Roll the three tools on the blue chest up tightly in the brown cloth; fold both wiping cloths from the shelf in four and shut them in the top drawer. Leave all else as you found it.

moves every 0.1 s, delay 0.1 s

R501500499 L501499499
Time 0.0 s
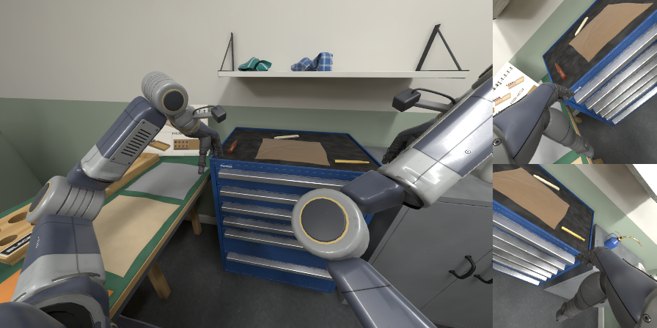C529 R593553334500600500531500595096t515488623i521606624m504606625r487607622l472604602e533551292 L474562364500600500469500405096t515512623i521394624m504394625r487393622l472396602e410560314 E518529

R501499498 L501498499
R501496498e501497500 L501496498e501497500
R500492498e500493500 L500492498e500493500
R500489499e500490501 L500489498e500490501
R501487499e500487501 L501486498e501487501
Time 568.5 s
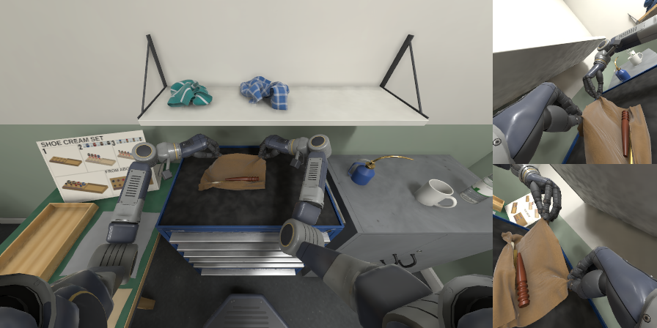C546 R518621380457587525428450548000t514540625i521553626m503547625r488547622l473549609e538617290 L473609368560573532433568471000t513458625i520447626m504453624r488453622l472451610e417620276 E500546

hold
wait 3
R501502503500500499500 L501503507499499502500
R501505508499500498500 L501506515497499505500
R501507510498500497500 L501507518497500506500
R500508509498500497500 L501509517497499507500
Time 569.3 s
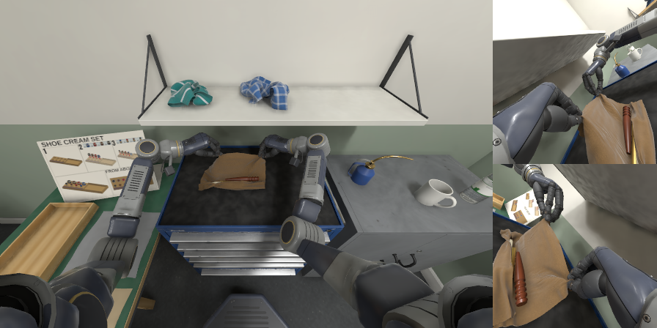C546 R519623383459588523427453549000t514540625i521553626m503547625r488547622l473549609e539615292 L473612374556577530429563468000t513458625i520447626m504453624r488453622l472451610e417617282 E500546

R500507508498500497500 L501510516498499507500
R501507507499500497500 L501509515498499506500
R501507507499501497500 L501510515497499506500
R500508507498501498500 L501511514497499506500e500486515
R500508508498500498500 L501513514498499506500e501487513
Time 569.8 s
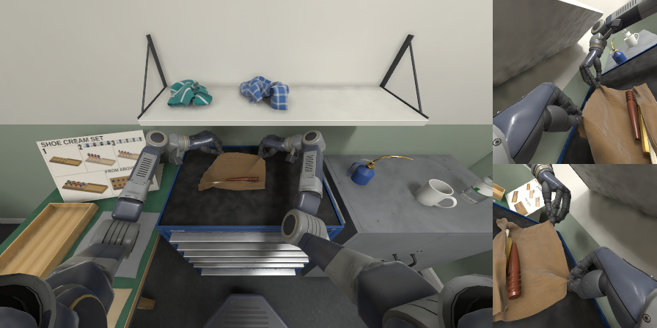C546 R519628388464591520425459551000t514540625i521553626m503547625r488547622l473549609e540612295 L473619383545585526423552463000t513458625i520447626m504453624r488453622l472451610e417610290 E500546

R501508507499500497500 L501513514498498506500
R501509506499500497500 L501514513498498505500
R500509506499500498500 L501514512498499505500
R500508506499500498500 L501515511498499506500
R501509505498500497500 L501515510498499506500
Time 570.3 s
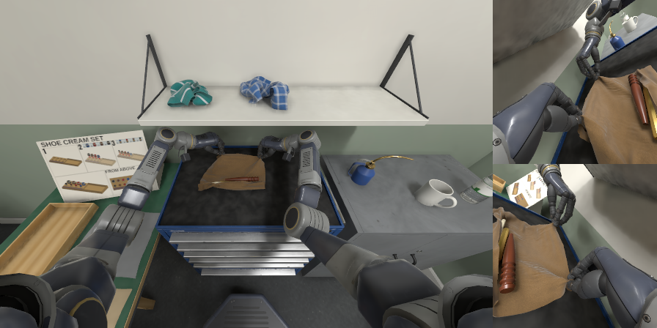C546 R519634392468593517422464552000t514540625i521553626m503547625r488547622l473549609e542609299 L472627391535591523419542459000t513458625i520447626m504453624r488453622l472451610e420604296 E500546

R501509505498500497500 L501516509498499505500
R500510505499500498500 L501516509498499505500
R500510505499500498500 L501517508498499505500
R500509505499501498500 L501517507498499505500
R500510504499500497500 L501518506497499505500
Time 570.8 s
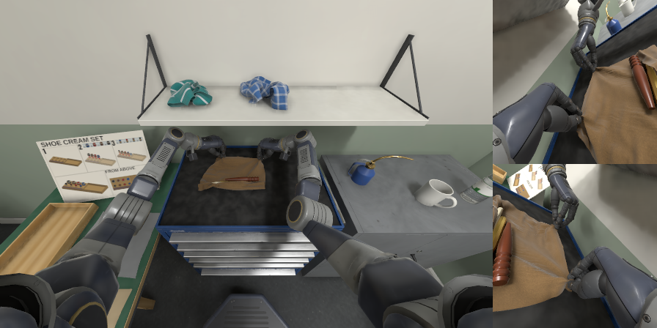C546 R519640395473595514421470553000t514540625i521553626m503547625r488547622l473549609e544605302 L472638396526595519416532456000t513458625i520447626m504453624r488453622l472451610e425600301 E500546

R500510503499500497500 L501517505498499505500
L501509502
R500501499 L500502499
R500499498
hold
